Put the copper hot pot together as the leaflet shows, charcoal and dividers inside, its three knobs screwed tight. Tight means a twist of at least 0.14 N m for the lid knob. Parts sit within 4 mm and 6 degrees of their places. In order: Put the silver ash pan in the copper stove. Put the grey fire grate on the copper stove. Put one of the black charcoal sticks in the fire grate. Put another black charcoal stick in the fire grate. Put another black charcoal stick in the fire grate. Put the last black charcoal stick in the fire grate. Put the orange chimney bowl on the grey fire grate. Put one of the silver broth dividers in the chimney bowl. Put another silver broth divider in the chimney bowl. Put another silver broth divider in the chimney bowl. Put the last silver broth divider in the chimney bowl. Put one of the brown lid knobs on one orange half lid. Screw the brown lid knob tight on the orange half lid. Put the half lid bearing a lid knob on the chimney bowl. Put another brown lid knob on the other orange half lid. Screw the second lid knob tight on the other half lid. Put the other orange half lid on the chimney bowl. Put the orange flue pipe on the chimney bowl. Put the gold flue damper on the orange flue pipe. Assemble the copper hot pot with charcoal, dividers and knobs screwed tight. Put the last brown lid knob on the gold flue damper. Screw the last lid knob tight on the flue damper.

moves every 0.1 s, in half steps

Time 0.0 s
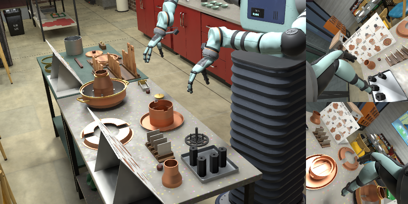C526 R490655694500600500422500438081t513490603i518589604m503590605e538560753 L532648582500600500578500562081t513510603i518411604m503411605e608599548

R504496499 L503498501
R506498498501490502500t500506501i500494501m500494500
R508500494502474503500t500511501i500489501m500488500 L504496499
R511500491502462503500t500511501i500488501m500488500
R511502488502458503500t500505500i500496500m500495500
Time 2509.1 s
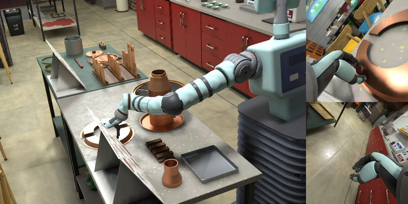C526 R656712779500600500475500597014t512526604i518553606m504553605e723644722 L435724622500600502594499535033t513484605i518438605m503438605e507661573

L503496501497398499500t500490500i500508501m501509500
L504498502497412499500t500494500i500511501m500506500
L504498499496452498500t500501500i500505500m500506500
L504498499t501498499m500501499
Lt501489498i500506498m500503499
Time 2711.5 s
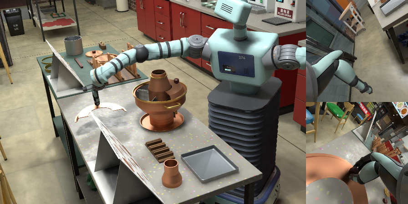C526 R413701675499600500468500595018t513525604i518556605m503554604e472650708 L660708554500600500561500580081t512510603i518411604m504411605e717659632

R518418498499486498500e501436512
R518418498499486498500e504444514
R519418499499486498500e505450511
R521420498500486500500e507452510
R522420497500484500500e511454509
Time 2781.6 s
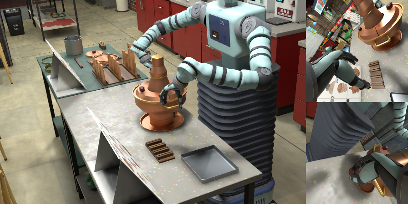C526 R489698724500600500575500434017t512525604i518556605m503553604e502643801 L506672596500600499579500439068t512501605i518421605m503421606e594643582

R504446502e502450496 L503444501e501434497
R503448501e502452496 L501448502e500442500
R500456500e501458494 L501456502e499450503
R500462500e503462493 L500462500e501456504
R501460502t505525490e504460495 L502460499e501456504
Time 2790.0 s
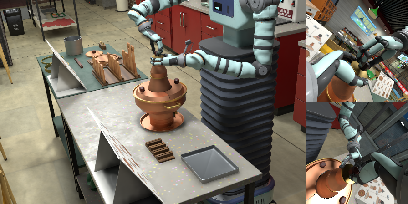C526 R493640669503600500565498424017t513525604i518556605m503553604e491601756 L494646670440504580579491560052t512493605i518429605m503428605e611658642

hold
R501500502500516500500t503523491i499481493
R502500503500534500500t503521492i499482494m501496499
R502502503500550500500t502520493i499483494m501497499
R501502502500562500500t503519493
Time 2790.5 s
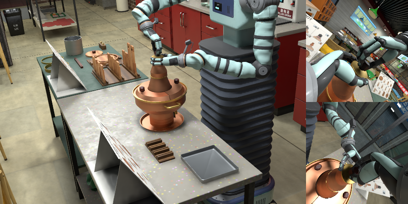C526 R493640670503600499540498408017t513525604i518556605m504553604e491601761 L494646670440504580579491560052t512493605i518429605m503428605e611658642

R503502501500566500500t503518494
R503502501500566500500i498484494m500497499
R503502501500566500500t503518494
R503502501500568500500t503518494i499485495m500498499e500500507
R503502501498568501500
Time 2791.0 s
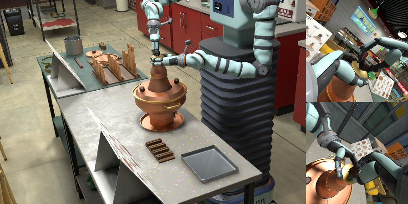C526 R493640670502600498477498403018t513524604i517555605m504553604e490598767 L494646670440504580579491560052t513493605i518428605m503428605e610658642

R503502501498568501500i500486496
R502502499500568500500
R502502499500568500500
R502502499500568500500
R502500499501568502500
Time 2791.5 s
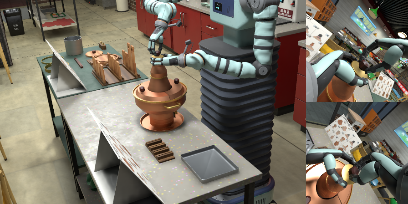C526 R493640670501600497423498436018t513524604i518555605m504553604e490598760 L494646670440504580579491560052t513492605i518428605m503428605e610658642

R500502500501568502500
R500502500501562502500t502513496i499490497m500499500
R500500500501538502500t501505499i500497499
Rt501500500i500501500m500501500
Rt501499500i500502500m500502500
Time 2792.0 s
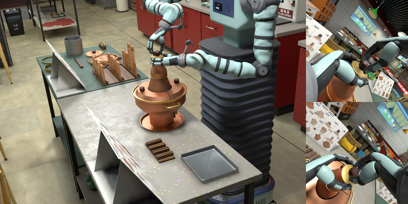C526 R493640670499600497405498467021t512521604i518556605m504553604e491596749 L494646670440504580579491560052t513493605i518428605m503428605e610658642

R501498502t501499500i500503500m500503500
Rt500499500i500503500m500503500
R503496501498494501500t500496500i500505500m500505500
R504498499500462500500m500505501
R506498501502428499500t501497500m500505501
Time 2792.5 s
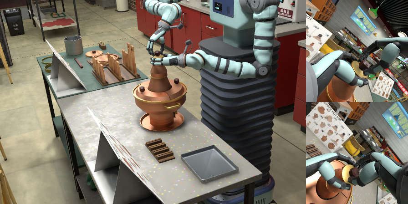C526 R494640669500600498414499449031t512517604i518561605m504560604e491597752 L494646669440504580579491560052t512493605i518429605m503428605e611658642

R503498505500412500500
R502498506500406500500
R502496503500406500500
R503496501499406498500
R502496499499408498500
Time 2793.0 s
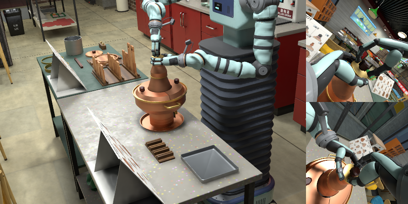C526 R494640670501600500485500401033t513516604i518562605m504562605e490598766 L494646670440504580579491560052t512493605i518429605m503428605e611658642

R500496500497408499500
R500496500500408500500e504516473
R502496499500408500500
R504496499499408498500
R504496499500408500500t500503500i500498500m500498500
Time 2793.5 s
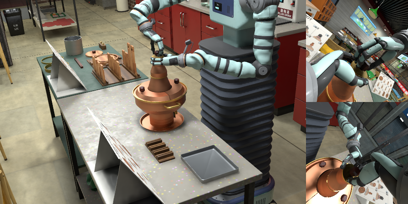C526 R494640670501600500567500426033t513516604i518562605m504562605e491600758 L494646670440504580579491560052t512493605i518429605m503428605e611658642

R503496501501408502500t500509500i500492500m500492500
R503496501501414502500t500503500i500498500m500499500
R504496499500448500500t500508498i500496499m500498499
R503496501500482500500t501513497i500492498m500498499
Rt501519495i500488497m500493499
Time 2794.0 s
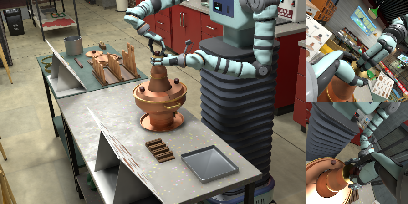C526 R494640670501600500595499468020t513524604i518557605m504557604e493598743 L494646669440504580579491560052t513493605i518429605m503428605e611658642

R502496503501504502500t501517495
R504498502501516502500i499487497m500495499
R504498502500532500500i499487496
R502498503500550500500t502517494
R502500503500562500500
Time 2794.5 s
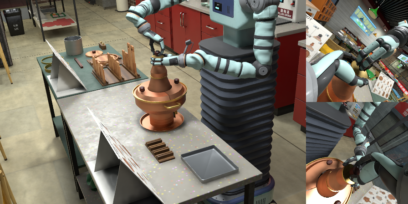C526 R494640670500600501581500441018t511524604i518556605m503555605e492599749 L494646669440504580579491560052t513493605i518429605m503428605e611658642

R502500503500566500500
R501498502498566501500
R503498501498566501500t505517495
R503498501500568500500
R501498502500568500500
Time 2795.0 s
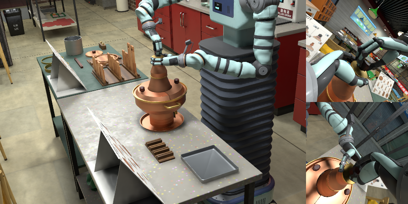C526 R494640670500600501529501404018t512524604i518556605m503554604e490599763 L494646670440504580579491560052t513493605i518429605m503428605e611658642

R504500502500566500500
R504500502500566500500
R503498501500568500500
R503498501500568500500
R501500502500566500500
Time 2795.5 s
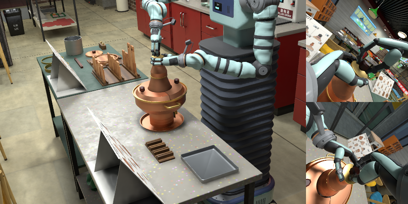C526 R494640670501600500465500406018t513524604i518556605m503554604e490595765 L494646670440504580579491560052t513493605i518429605m503428605e611658642

R503500501501566502500e501506473
R503498501501568502500
R501498502501568502500
R501500502501568502500
R503498501503568501500
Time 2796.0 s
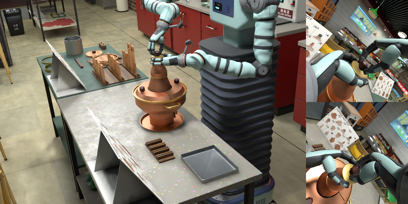C526 R494640670500600500416500446018t513524604i518556605m503554604e490594755 L494646670440504580579491560052t513493605i518429605m503428605e611658642

R501498502503564501500t503513496i499491498m500498499
R500498500501540502500t501504499i500497499m500499500
Rt500499500i500501500m500501500
Rt500499500m500502500
Rt500499500i500502500m500503500
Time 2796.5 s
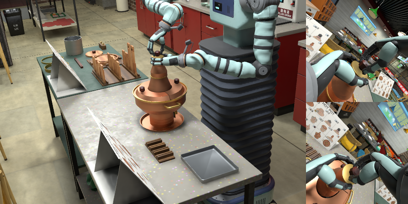C526 R494640670500600500405500468022t512521604i518557605m503555604e491592748 L494646670440504580579491560052t513493605i518429605m503428605e611658642

Rt501499500i500503500m500503500
Rt501495500i500505500m500505500
Ri500503500m500505500
R504496502t500496500i500502500m500504501
R504496502500480500500
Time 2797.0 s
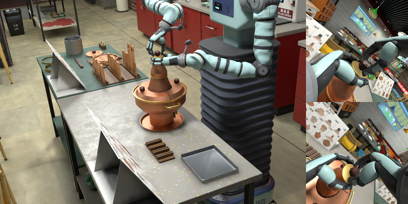C526 R494640670500600500406500466032t513517604i518561605m503562605e491592748 L494646670440504580579491560052t513493605i518429605m503428605e611658642

R503494501500442500500
R501494502499416498500i499501500
R501494504499406498500 Li498515499m501507500
R501496504498406501500
R501496502497406499500
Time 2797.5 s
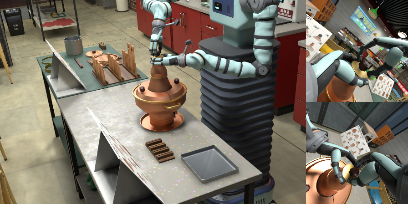C526 R494640670500600501460501408034t513516604i517562605m503562605e490596763 L494646670440504580579491560052t512493605i517429605m504428606e611658642

R500496500499406498500t500501500
R500496500499408498500
R500496500499408498500
R500496500499406498500e505522468
R503496501499406498500
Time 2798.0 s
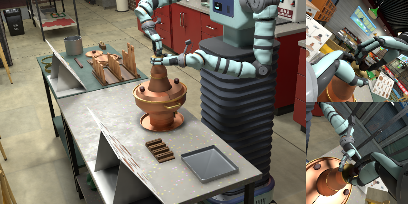C526 R493640670500600501547501412033t513517604i517562605m503562605e490598762 L494646670440504580579491560052t513493605i517429605m504428606e611658642

R504498499499406498500
R503496501500408500500t500505500i500496500m500494500
R503496501500408500500t500511500i500490500m500489500
R503496501500428500500t500504500i500496501m500497500
R503496501502466499500t500506499i500497500m500498499
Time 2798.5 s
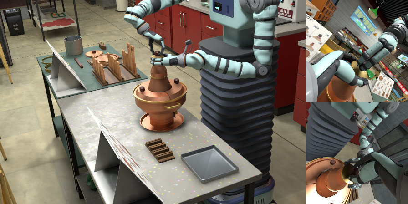C526 R494640669501600499595499469022t513522605i517558606m503556606e493597744 L494646669440504580579491560052t513493605i517429605m504428606e611658642

R504498502503492501500t500512496i500493497m501498498
R502498503t501518494i500489496m501495498
R502498503501508502500
R504498502500524500500t502517495i500488497m500495499
R504498502500540500500
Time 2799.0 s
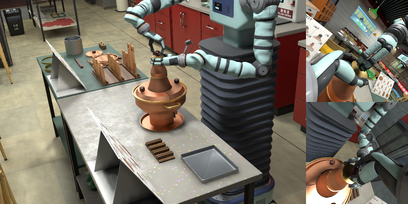C526 R494640669501600500591500458018t512524604i518556605m504554605e492597744 L494646669440504580579491560052t512493605i517429605m504428606e611658642

R502498503500556500500
R502498503500566500500m500496498
R502498503500568500500
R501498502500568500500
R503498501498568501500t505517495
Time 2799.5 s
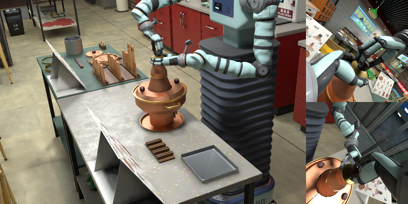C526 R493640670500600501549501413018t512524604i519556605m503554604e490599759 L494646670440504580579491560052t512493605i517429605m504428606e611658642

R504498502498568501500
R503498501500568500500
R503498501500568500500
R503498501500568500500
R503498501500568500500
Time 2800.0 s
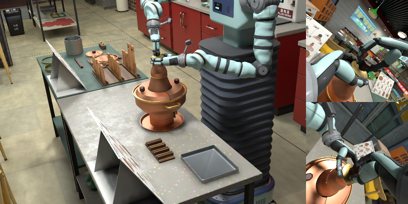C526 R494640670500600501485501401018t512524604i519556605m503553604e489594766 L494646670440504580579491560052t513493605i517429605m504428606e611658642

R503498501500568500500
R503498501500568500500
R503498501500568500500
R502498499501568502500
R502500499501568502500t505518494m500497499
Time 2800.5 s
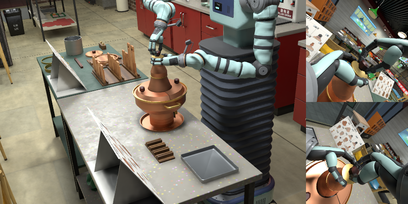C526 R494640670501600500428500431018t512524604i519556605m503553604e489592759 L494646670440504580579491560052t513493605i517429605m504428606e611658642

R502498499501568502500
R502498499503570501500
R502498499503554501500t502509498i499494499m500499500
R502496499503524501500t499500500i500499500m501500500
R500498500503506501500t500499500i500501500m500501500
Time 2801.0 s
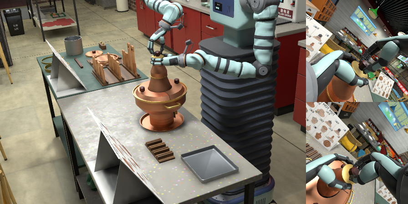C526 R494640669501600500405500468020t511522605i518556605m504554604e490588748 L494646669440504580579491560052t513493605i517429605m504428606e611658642

Rt501499500i500502500m500502500
Rt501499500i500503500m500502500 Lt501480498i501515498m500507499
Rt501498500i500503500m500503500
Rt501495500i500504500m500505500
Rt501495500m500505501
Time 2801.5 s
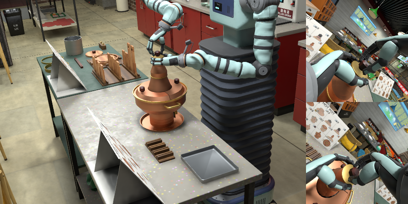C526 R494640669501600500405501468027t512519605i519560605m503558604e490588747 L494646670440504580579491560052t513493605i518429605m504428606e611658642

Rt501497500i499502500m500504501
R503496501
hold
Rm500501500
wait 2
R502498503500460500500
R502498503500420500500
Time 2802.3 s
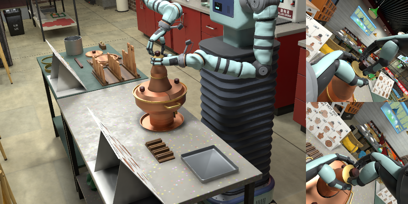C526 R494640669501600501410501457033t513516605i518562605m503562605e490590750 L494646669440504580579491560052t512493605i519429605m504428606e611658642

R501496504498408501500
R501496504497406499500
R502496503497406499500
R501496502497406499500
R500496500498406501500
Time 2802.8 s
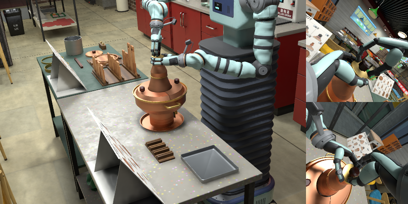C526 R494640670500600501478501403033t513516605i518562605m503562605e489593765 L494646670440504580579491560052t512493605i519429605m504429606e611658642

R500496500499408498500
R500496500499408498500e503522476
R502496499499406498500
R502498499499406498500
R502496499499406498500t500504500i500497500m500497500
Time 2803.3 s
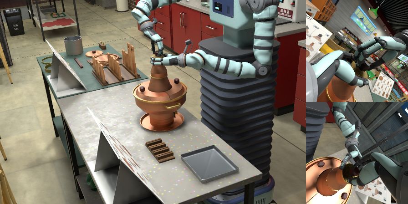C526 R493640670499600501555501416033t513516605i518562605m503562605e490597757 L494646670440504580579491560052t512493605i519429605m504429606e611659642

R504496499500408500500t500509500i500492500m500491500
R504496499500414500500t500503500i500499500m500499500
R503496501501446502500t500509498i500495499m500497499
R503496501501482502500t501514496i500491497m500496498
Rt501519494i500487496m500493498
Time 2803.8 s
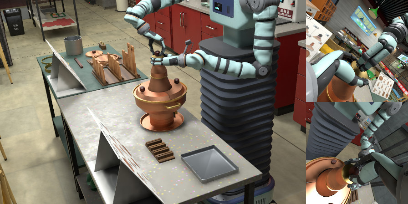C526 R494640669500600499595500470022t513523604i518558605m503557605e492596743 L494646669440504580579491560052t512493605i519429605m504429606e611659643

R502496503501502502500t501517495
R502498503500516500500i499487497
R504498502500532500500t502516495
R502498503500548500500
R501500502500562500500
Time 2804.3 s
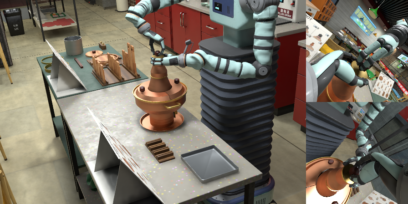C526 R494640669500600500586500449018t511525604i518556605m503554604e491597749 L494646670440504580579491560052t512493605i519429605m504429606e611659642

R501500502500568500500 Lt502479498i499514499
R504498502500568500500
R503498501499568498500
R503500501497568499500t505517494
R503498501498568501500
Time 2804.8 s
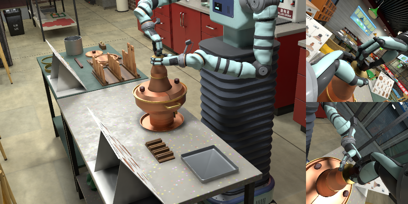C526 R494640670500600500537500407018t511524604i518556605m503554604e490596763 L494646670440504580579491560052t513493605i518429605m504428606e611659642

R503498501500568500500
R503500501500568500500
R503500501500568500500
R503498501500568500500
R502498499500568500500
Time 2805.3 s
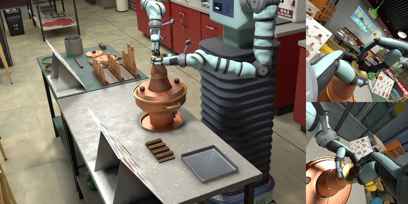C526 R494640670500600500472500404018t512524604i518556605m503554604e489591765 L494646670440504580579491560052t513493605i518429605m504428606e611659642

R502500499500568500500
R502498499500568500500
R502498499503568501500
R502500499503568501500
R502498499501568502500
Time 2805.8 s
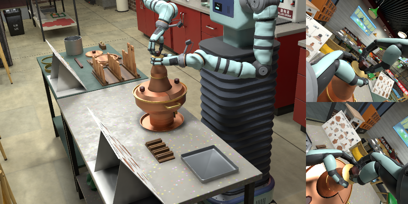C526 R494640670501600499420500440018t512524604i518556605m503553604e489590755 L494646670440504580579491560052t513493605i518429605m504428606e611659642

R500498500501564502500t504513496i500491497m500498499
R500498500503540501500t502504499i500497499m500499500
R502496499503514501500t500499500i500501500m500501500
Ri500502500m500502500
Rt501499500i500502500m500502500
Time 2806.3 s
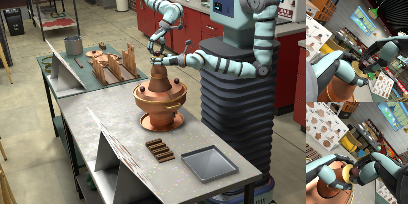C526 R494640669500600499405500468022t511522604i518557605m503555604e490587747 L494646670440504580579491560052t513493605i518429605m504428606e611659642

Rt501499500i500503500m500503500
Rt501496500i500505500m500505500
Rt501495500m500505501
Rm500504501
R502498503501498502500
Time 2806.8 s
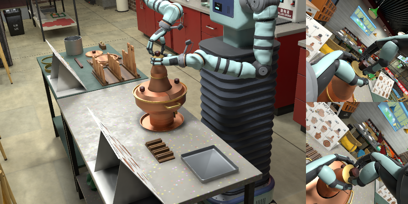C526 R494640669500600500405500468032t512517604i518562605m503560605e490587747 L494646670440504580579491560052t513493605i518429605m504428606e611659642

R502498503500468500500m501502500
R501496502502430499500
R499496503500412500500
R501496504499406498500
R499496503499406498500
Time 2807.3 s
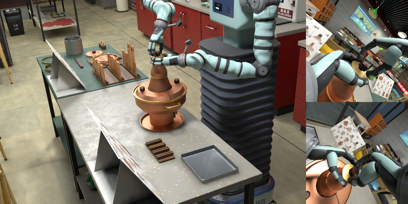C526 R494640670500600501442501419034t512516604i518562605m504562605e489592760 L494646670440504580579491560052t513493605i518429605m504428606e611659642

R500496500497406499500
R502496499497406499500
R500496500499406498500
R500496500499406498500
R502496499499406498500
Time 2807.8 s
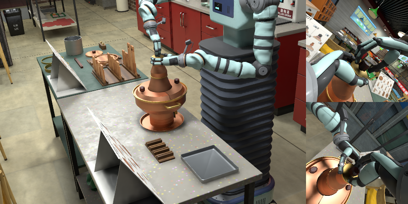C526 R493640670500600502518502402034t512516604i518562605m504562605e489593763 L494646670440504580579491560052t513493605i518429605m504428606e611659642

R504496499499406498500
R504496499499406498500t500501500i500499500m500499500
R502496499500406500500t500507500i500493500m500493500
R502498499500410500500t500509500i500491500m500491500
R504496499500440500500t501505500i500497500m500499500
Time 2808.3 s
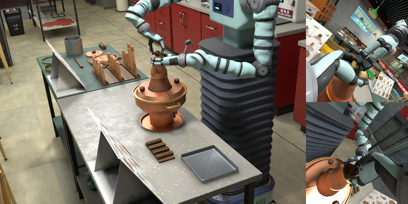C526 R493640670500600500592500461024t512521604i518558605m504557605e492595745 L494646670440504580579491560052t513493605i518429605m504428606e611659642

R503496501501476502500t501508498i500495498m500500499
Rt501514496i499491497m500499499
Rt501515496i499490497m500497499
R502498503500512500500t501515496i499487497m500495499
R504498502500528500500t501515495
